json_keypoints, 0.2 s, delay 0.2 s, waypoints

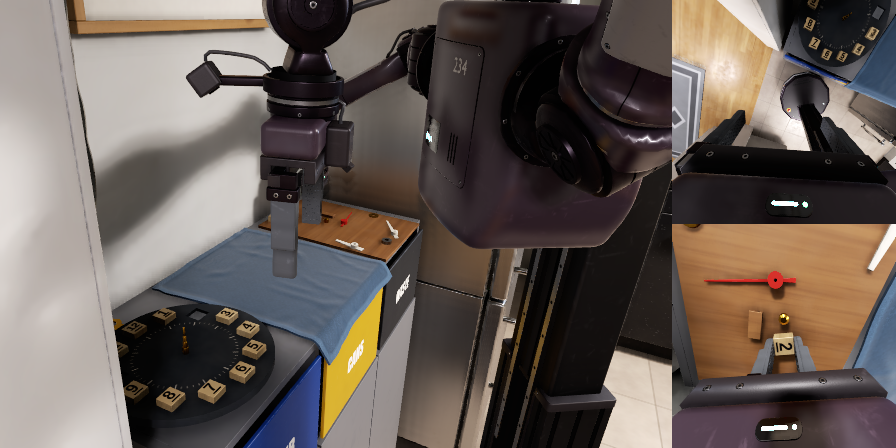R 226 -643 28, 0 0 -100, 33 94 0, 27. L 328 158 342, 0 0 -100, -28 -96 0, 110. Base. Camera 365 605 553, -14 -90 -40, -99 14 5
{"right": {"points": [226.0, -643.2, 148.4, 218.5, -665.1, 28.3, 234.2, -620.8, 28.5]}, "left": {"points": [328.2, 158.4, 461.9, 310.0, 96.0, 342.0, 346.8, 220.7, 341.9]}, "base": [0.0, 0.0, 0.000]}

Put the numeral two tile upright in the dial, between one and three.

{"right": {"points": [227.9, -642.2, 170.6, 221.6, -659.1, 50.6, 233.6, -624.1, 50.7]}, "left": {"points": [327.8, 158.7, 462.0, 310.2, 95.8, 342.2, 346.2, 220.7, 341.8]}, "base": [-0.4, -0.3, 0.000]}
